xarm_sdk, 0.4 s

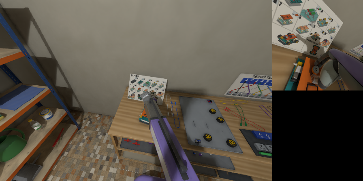R 734 157 912, -1 -1 -100, 85 -53 0, 29, tips 14 26 122, 24 70 122, 6 70 123, -7 29 65, -17 31 57. Base. Camera 40 186 1680, 75 13 -65, 17 -99 0
arm.set_servo_cartesian([734.5, 156.7, 911.9, -179.7, 0.5, 58.2])
arm.set_gripper_position(269)
arm.move_thumb(14.5, 25.5, 121.9)
arm.move_index(24.3, 69.9, 122.5)
arm.move_middle(6.4, 70.0, 122.8)
arm.move_ring(-7.2, 28.9, 64.7)
arm.move_little(-16.6, 30.8, 56.7)
base.move(0.0, 0.0, 0.0)

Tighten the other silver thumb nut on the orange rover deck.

arm.set_servo_cartesian([734.3, 156.0, 911.8, -179.8, 0.4, 109.1])
arm.set_gripper_position(282)
arm.move_thumb(14.6, 24.6, 121.9)
arm.move_index(24.3, 70.5, 122.3)
arm.move_middle(6.4, 70.5, 122.8)
arm.move_ring(-8.4, 29.8, 74.4)
arm.move_little(-17.8, 31.5, 66.7)
base.move(-0.2, 0.2, 0.0)
